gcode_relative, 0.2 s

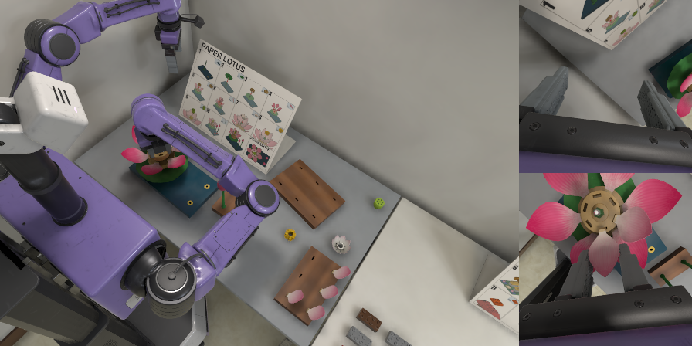R 346 87 208, 11 16 -98, 85 -53 1, 37. L 620 276 258, 0 0 -100, -80 -59 0, 94. Base. Camera -4 -458 1085, 46 26 -85, 59 -80 7

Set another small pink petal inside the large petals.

T1 G91 G1 X0.0 Y-1.1 Z-2.3 A0.4 B0.3 C0.6 S36.5
